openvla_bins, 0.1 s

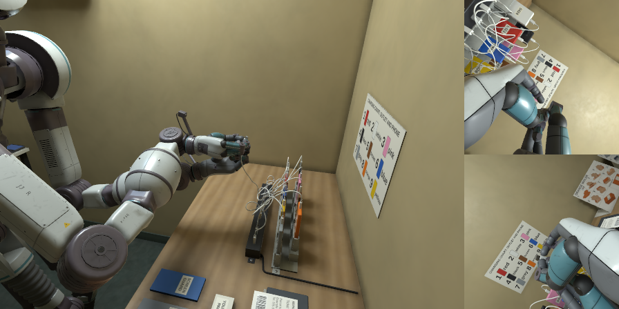R 46 -44 884, 93 -14 35, 38 40 -83, 3, tips 25 43 134, 27 73 136, 8 59 79. L 33 -25 902, 58 -56 -59, -81 -31 -49, 7, tips 22 -39 153, 23 -77 155, 8 -55 93. Base. Camera 718, 2 -90 -44

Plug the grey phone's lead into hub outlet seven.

128 128 128 128 128 128 0 128 128 128 128 128 128 128 128 128 128 128 128 128 128 128 33 128 128 128 128 128 128 128 128 128 128 128 128
